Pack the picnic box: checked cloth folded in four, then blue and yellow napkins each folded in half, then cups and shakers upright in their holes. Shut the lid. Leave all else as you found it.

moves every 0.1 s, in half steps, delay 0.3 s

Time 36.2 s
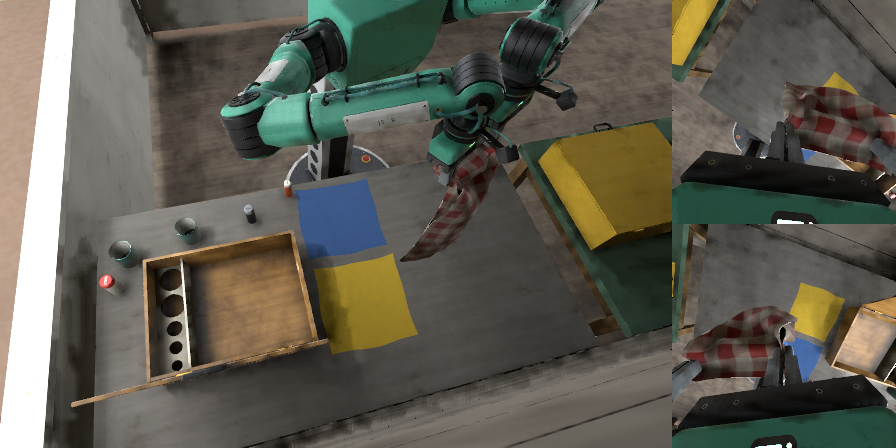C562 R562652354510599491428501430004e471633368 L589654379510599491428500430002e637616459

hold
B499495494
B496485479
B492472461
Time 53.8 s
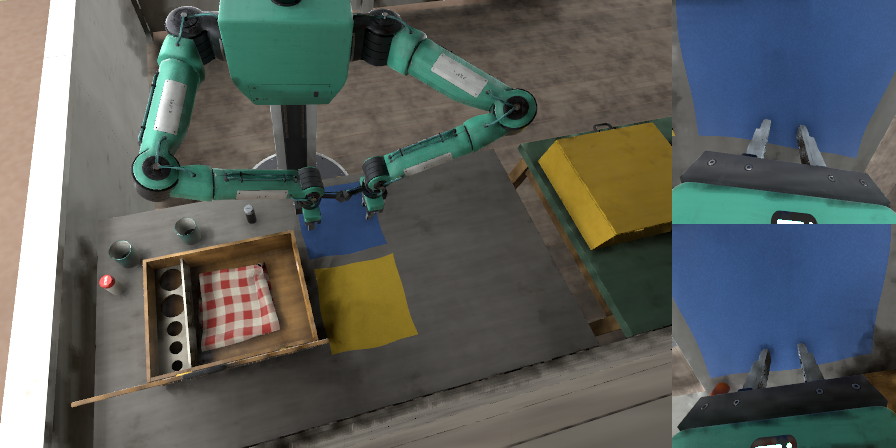C562 R495772391500600500523500403040e407689375 L541773402500600500477500597040e621677425

R500502502500500500495 L500502502500500500495
hold
R498504502
hold
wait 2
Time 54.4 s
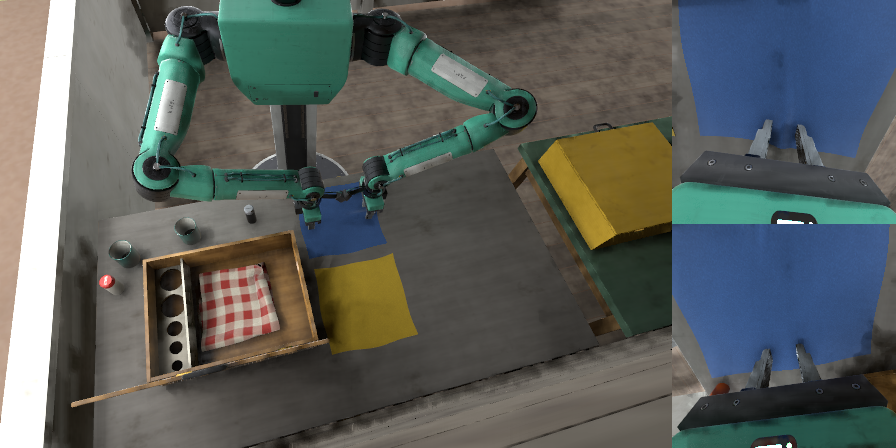C562 R495772391500600500523500403035e408689375 L541773402500600499477500597035e621677425

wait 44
R498504502500500500495 L498502502500500500495
hold
R498502502500500500497
Re504494499 L500502502500500500497
hold
hold
hold
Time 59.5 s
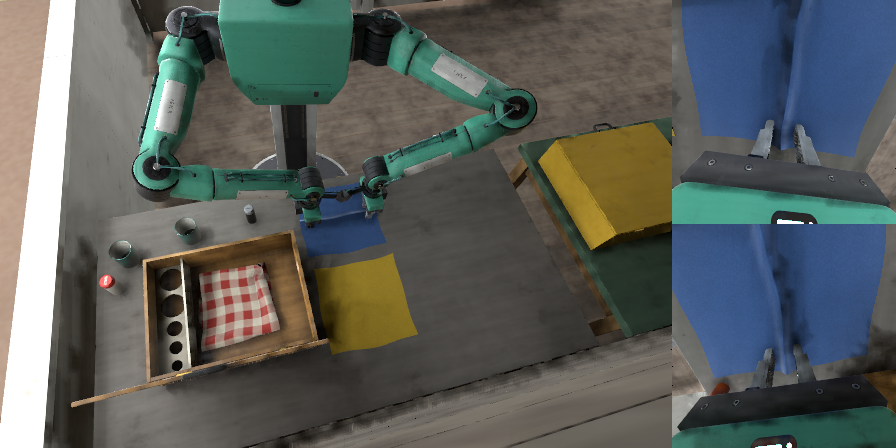C562 R495772391500600500523500403028e408689375 L541773402500600499477501597030e621677425

R498502502500500500495 L500502502500500500495
hold
R498502502500500500495 L500502502500500500495
hold
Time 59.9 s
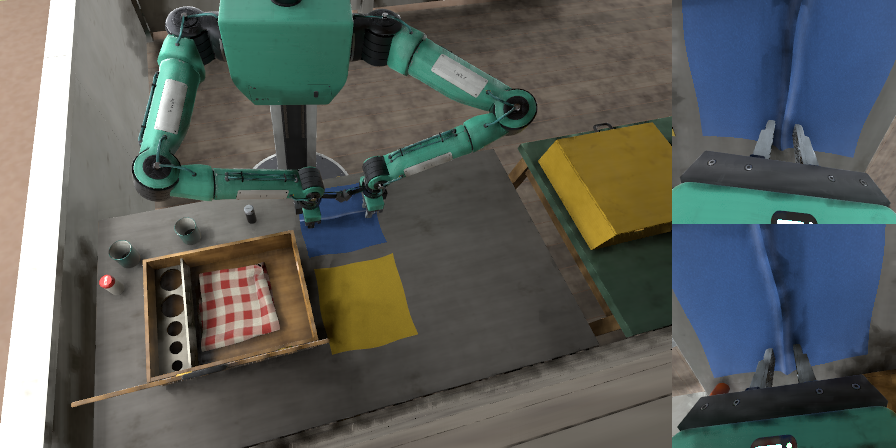C562 R495772391500600500523500403028e408688375 L541773402500600499478501597027e621677425

R498502502500500500495 L500502502500500500495
hold
R498502502500500500496 L500502502500500498496
hold
